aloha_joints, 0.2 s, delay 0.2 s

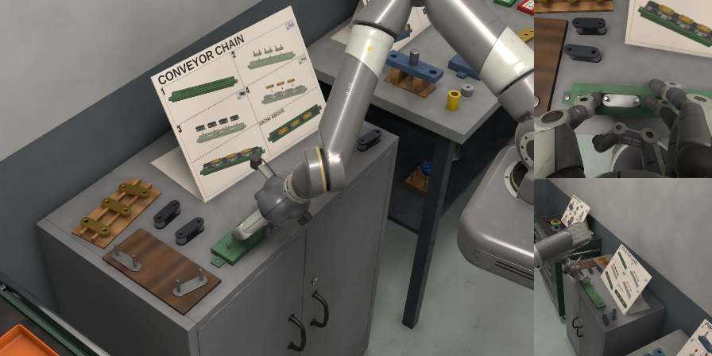R joints 25 62 56 129 74 -73 55, 573 159 44, 58 -7 -81, -12 -99 0, 74, tips 0 -50 175, 30 51 178, 0 48 178, -30 -25 119. Torso joints 884. Base. Camera -53 1139 1210, 39 -63 -67, -85 -52 0
[0.429, 1.083, 0.985, 2.249, 1.300, -1.276, 0.963, 0.49, 0.000, -0.050, 0.175, 0.030, 0.051, 0.178, 0.000, 0.048, 0.178, -0.030, -0.025, 0.119, 0.884, 0.000, 0.000, 0.000]

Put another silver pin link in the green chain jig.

[0.443, 1.048, 1.024, 2.255, 1.357, -1.274, 0.933, 0.47, 0.000, -0.050, 0.175, 0.030, 0.051, 0.178, 0.000, 0.046, 0.178, -0.030, -0.025, 0.120, 0.883, 0.000, 0.000, 0.000]
